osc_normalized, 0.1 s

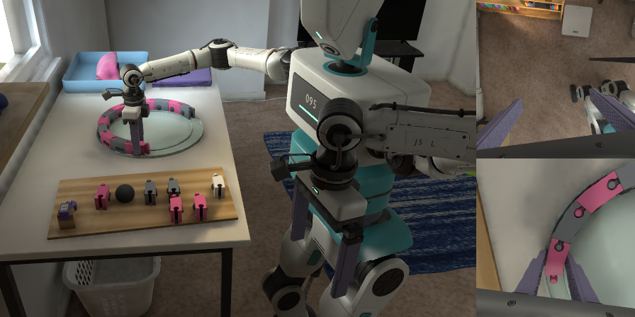R 472 -530 30, 0 1 -100, -42 -91 -1, 38. L 319 353 276, 0 0 -100, 0 -100 0, 128. Base. Camera 663 816 821, -33 -78 -53, -93 36 3

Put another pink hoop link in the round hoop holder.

[0.000, 0.000, 0.000, 0.000, 0.000, 0.000, 0.22, 0.000, 0.000, 0.000, 0.000, 0.000, 0.000, -1.00, 0.000, 0.000, 0.000]
